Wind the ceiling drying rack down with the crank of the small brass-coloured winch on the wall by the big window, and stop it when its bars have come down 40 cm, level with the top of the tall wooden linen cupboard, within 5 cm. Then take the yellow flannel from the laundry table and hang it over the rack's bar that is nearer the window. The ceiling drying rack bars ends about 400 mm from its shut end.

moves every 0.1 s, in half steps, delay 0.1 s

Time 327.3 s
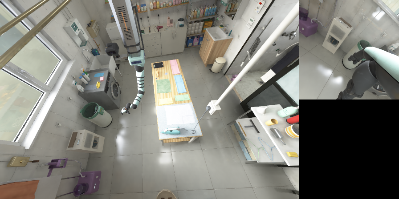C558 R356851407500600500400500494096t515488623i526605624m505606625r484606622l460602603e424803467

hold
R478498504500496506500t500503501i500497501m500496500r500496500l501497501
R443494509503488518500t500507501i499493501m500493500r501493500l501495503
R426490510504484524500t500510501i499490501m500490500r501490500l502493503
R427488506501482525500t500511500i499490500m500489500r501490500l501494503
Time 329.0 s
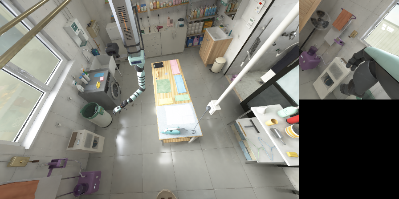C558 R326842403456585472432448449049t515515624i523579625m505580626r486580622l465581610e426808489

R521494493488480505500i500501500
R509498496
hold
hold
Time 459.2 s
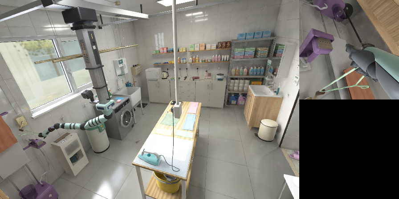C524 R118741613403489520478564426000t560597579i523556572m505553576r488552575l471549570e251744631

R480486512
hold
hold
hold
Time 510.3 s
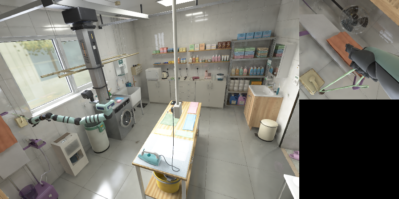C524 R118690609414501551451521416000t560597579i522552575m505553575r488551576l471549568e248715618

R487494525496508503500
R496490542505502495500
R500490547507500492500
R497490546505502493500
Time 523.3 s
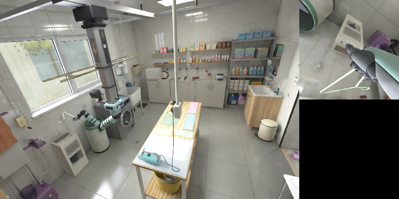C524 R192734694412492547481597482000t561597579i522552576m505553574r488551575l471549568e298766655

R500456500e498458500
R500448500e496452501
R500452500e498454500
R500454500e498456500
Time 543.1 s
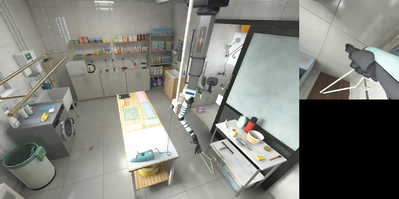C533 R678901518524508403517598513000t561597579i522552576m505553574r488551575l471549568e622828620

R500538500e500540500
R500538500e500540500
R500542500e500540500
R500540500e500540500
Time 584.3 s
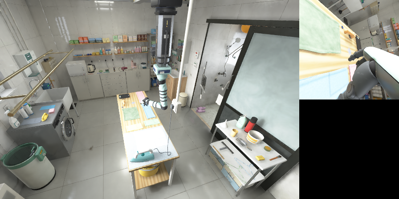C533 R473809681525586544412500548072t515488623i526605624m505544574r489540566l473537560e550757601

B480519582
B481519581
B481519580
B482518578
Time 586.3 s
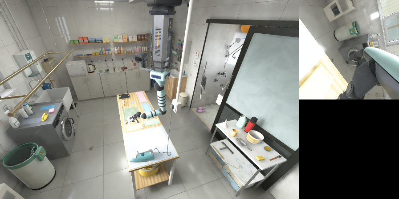C533 R433809579486587548404500472072t515488623i526605624m505544574r489540566l473537560e544757578

hold
hold
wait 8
R488530509500498500500t500504501i500497501
R479558518t500511502i499491502
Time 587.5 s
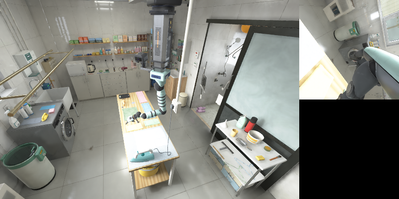C533 R432811580486586548404501471071t515488623i526604624m505544574r489540566l473537560e543757577

R474566522499498502500t500514502i499488501
R472566521499496502500t500514501i499488500
R475568521500496500500t500512500i499489500
R475568521500496500500t500505500i499490500
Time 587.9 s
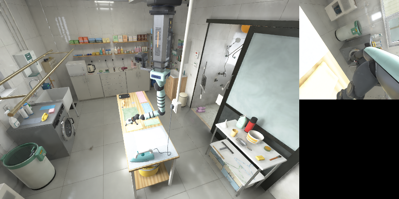C533 R426826585485586548405501469047t515505625i524589626m505544574r489540566l473537560e537758574

R475568521499496502500t500505500i500494500
R476562519499496502500t500502500i500500499
R486536513t500511500i500494500m500500499r500500499l500500499
R495510504t500499500i500499500m500499500r500500499l500501500
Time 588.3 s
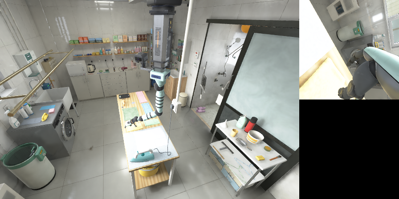C533 R421838589483586547406500467039t515510625i524583625m505544574r489540566l473537559e529759573

R503502499t500498500i500498500m500500501r500500501l500501500
Rt500497500m500500501r500500501l500500501
Ri500501500
hold
R497498501
hold
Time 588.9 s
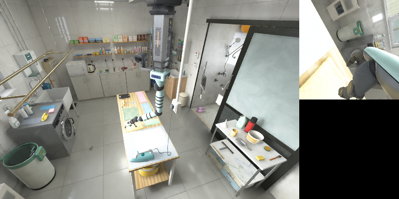C533 R421839589483586547406500467038t515510625i524582625m505544575r489540566l473538560e529759573

hold
hold
R500514500
R500528500
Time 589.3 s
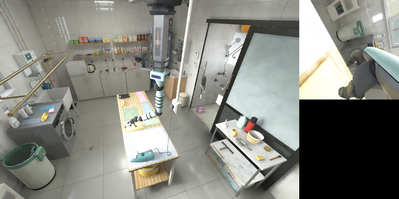C533 R421839589483586547406500467038t515510625i524582625m505544575r489540566l473538560e529759573

R500532500
R500532500
R502532501
R502528501
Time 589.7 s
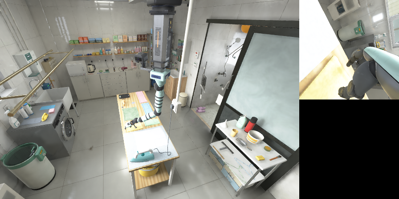C533 R421846589483586547406500467038t515510625i524582625m505544575r489540566l473538560e525758573

R500516500
R500506500
Rt500501500
hold
Rt500502500
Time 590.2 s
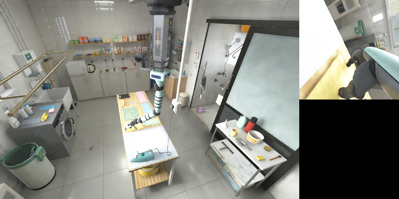C533 R421849589483586547406499467037t514510624i524581626m505544575r489540566l473538560e524758573

hold
Ri500502501
R503506499
Ri500499501
R504506502499500497500t501504500i500496500
R504506502i500495500
Ri500495500
Rt500504500i499494500
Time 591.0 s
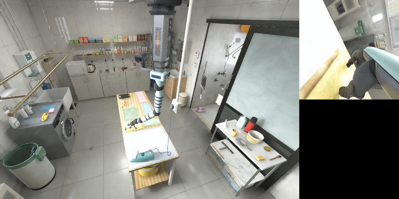C533 R420849589483587547406499467033t514513624i523578626m505544575r489540566l473538560e524758573

hold
Rt500504500i499494500
Rt501504500i500494500
Rt501504500i500493499
Rt500504500i499492499
Rt500505500i499492499
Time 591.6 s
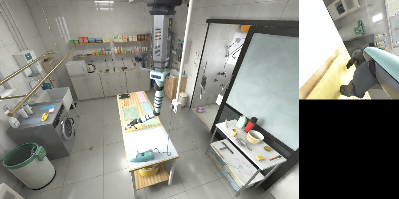C533 R420849589483587547406499467028t514516625i523574626m505544575r489540566l473538560e524758573

hold
Rt501505500i500495500
R504506500t501505500i499495500
Rt501505500
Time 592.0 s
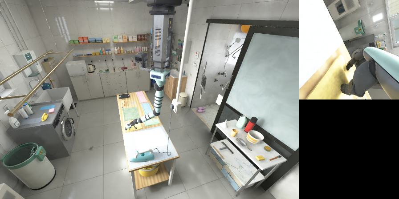C533 R421849589483587547406499467021t514520625i522569626m505544575r489540566l473538560e524758573

Rt501506500i499494500
Rt501506500i500493500
Rt501506499
Rt500506500i499491499
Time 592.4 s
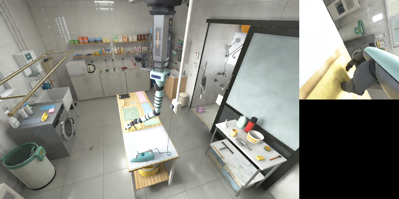C533 R420849589483587547406499467015t514525625i522565627m505544575r489540566l473538560e524758573

Rt500506500i499491499
Ri499491499
Rt501506499i499492499
Rt501507499i499492499
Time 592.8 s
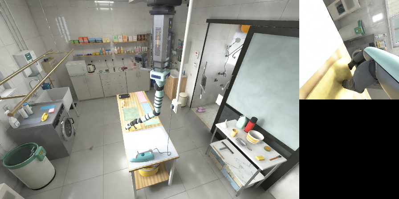C533 R420849589483587547406499467006t514530625i521558627m505544575r489540566l473538560e524758573

Ri499492499
Rt501506500i499491498
Rt501506500i499490497
Rt501505500i500495499
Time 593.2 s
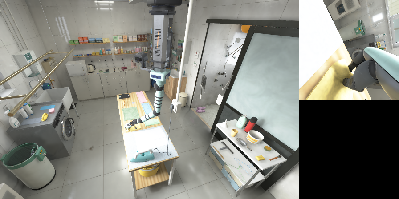C533 R420849589483587547406499467002t514533625i521555627m505544575r489540566l473538560e524758573

Rt502515495i498482493m500500498r500500498l500500498
Rt504528488i498469484m500500497r500500497
Rt506537481i497461476m500500497l500500497
Rt506538482m500500497r500500497
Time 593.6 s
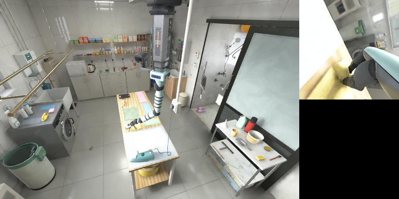C533 R421849589483587547406500467000t513535625i521551626m505544572r489540564l473538558e524758573

Rm500500497r500500497l500500498
Rm500500497l500500498
Rm500500497r500500497l500500498
Rm500500497l500500498
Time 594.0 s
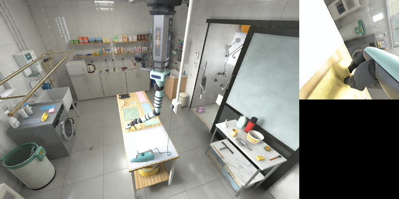C533 R421849589483587547406500467000t512536624i521550626m505544568r489540560l473538555e524758573

Rm500500497r500501497l500501498
Rm500500497r500501497l500501498
R502496501500500500500m500500497l500501498
R508480502m500501498r500501498l500501498
R512462504501498498500m500501498
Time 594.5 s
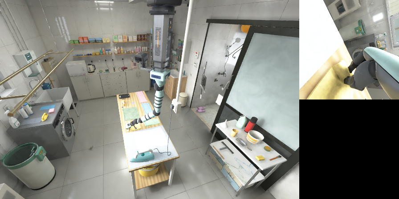C533 R421848589483587547405500467000t512536624i521550626m505544564r488541557l473539553e525759573

R513450505t506529487i498470483r500501499l500501499
R512440504t505521492i498478489m500501498r500501499l500501499
R516432504t504517494i498481491m500501499r500501499l500501499
R517426507t504519493i498479490
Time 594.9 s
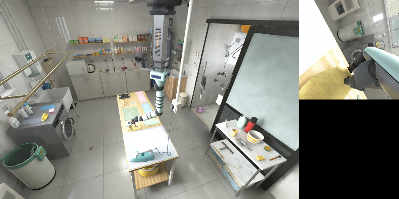C533 R424836590484587547406500466000t512536624i521551626m505545562r488542555l472540551e535758572

R519420508t505523491i498475487m500500501
R519416506t506527489i498472485r500500501
R521414507t506530487i497469482
R520412509t506533485i497467480
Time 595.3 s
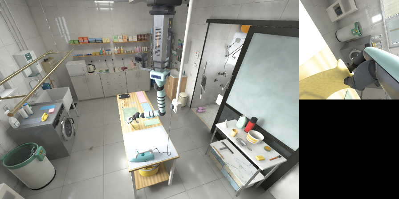C533 R428818591483587547406500466000t512536624i521550626m505545563r488543555l472540551e543757572

R520414509t507535483i497464477
R519414508
R520414509
R520412509
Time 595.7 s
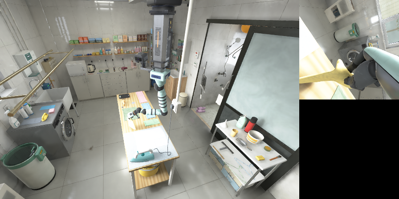C533 R433798593483587547406500466000t512536624i521550626m505545563r488543556l472540551e548756571

R520414509
R519420508
R512450504
hold
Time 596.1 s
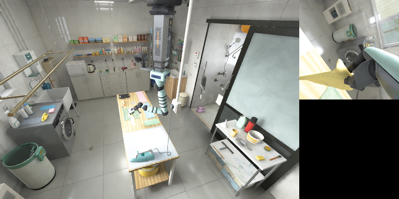C533 R438780594483587547406500466000t512536624i521550626m505545563r488543556l472540551e549756571

R499500502t507532485i497467480
Rt506529487i497470482
Rt505521492i498477489m500500499r500501499
Rt505517494i499481491
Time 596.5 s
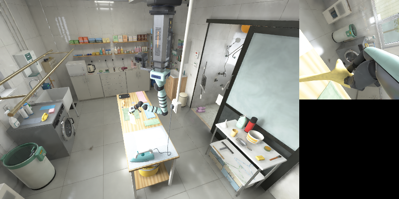C533 R438779595484587547406500467000t512536624i521550626m505545563r488543556l472540551e548756571

hold
Rt505519494
Rm500500501r500499500
hold
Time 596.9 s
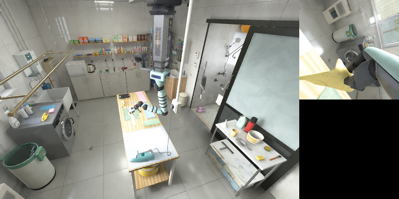C533 R438780595484587547406500467000t512536624i521551626m505545562r488544555l472540551e548756571

hold
hold
hold
hold
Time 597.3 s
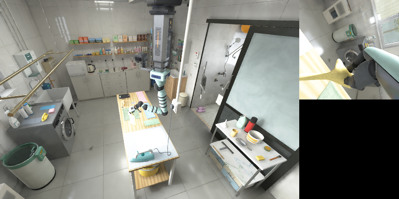C533 R438780595484587547406500467000t512536625i521551626m505545563r488543555l472540551e548756571

hold
hold
hold
hold
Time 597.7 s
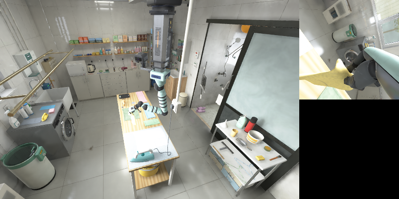C533 R438780595484587547406500467000t512536625i521551626m505545563r488543555l472540551e548756571

hold
hold
hold
hold
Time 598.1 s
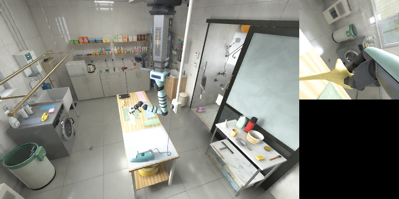C533 R438780595484587547406500467000t512536625i521551626m505545563r488543555l472540551e548756571

hold
hold
hold
hold
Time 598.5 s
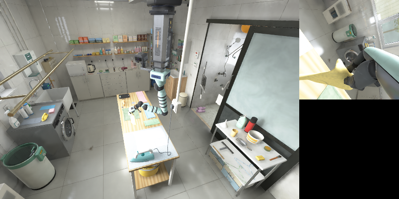C533 R438780595484587547406500467000t512536625i521551626m505545563r488543555l472540551e548756571

hold
hold
hold
hold
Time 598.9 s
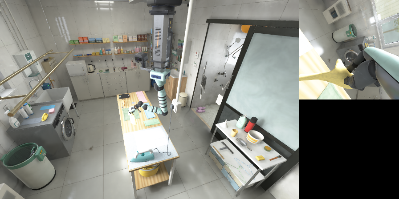C533 R438780595484587547406500467000t512536625i521551626m505545563r488543555l472540551e548756571

hold
hold
hold
hold
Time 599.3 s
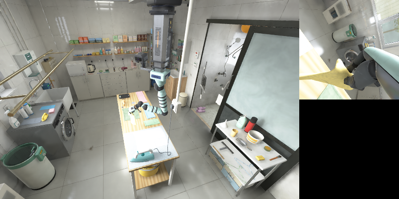C533 R438780595484587547406500467000t512536625i521551626m505545563r488543555l472540551e548756571

hold
hold
hold
hold
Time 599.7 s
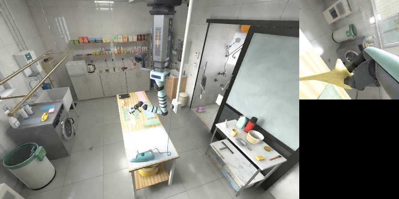C533 R438780595484587547406500467000t512536625i521551626m505545563r488543555l472540551e548756571

hold
hold
hold
hold
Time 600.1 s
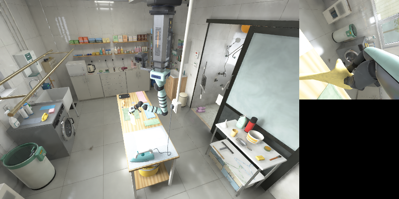C533 R438780595484587547406500467000t512536625i521551626m505545563r488543555l472540551e548756571

hold
hold
hold
hold
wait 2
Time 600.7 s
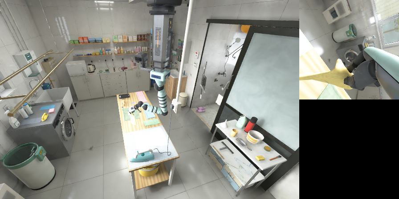C533 R438780595484587547406500467000t512536625i521551626m505545563r488543555l472540551e548756571

hold
B500500499
B500501492
B500503481
B501505469
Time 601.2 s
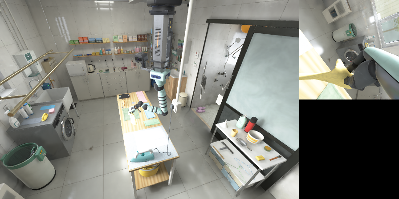C533 R438780597485587548405500469000t512536625i521551626m505545563r488543555l472540551e548756570

B501506459
B501507449
Rt505518494 B501509441
B502510434
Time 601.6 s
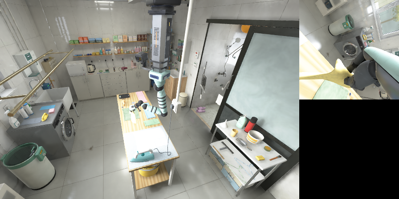C533 R441780607492587549401500484000t512536624i521551626m505545563r488543555l472540551e545756565

B502511429
B502511425
B502511424
B502511425
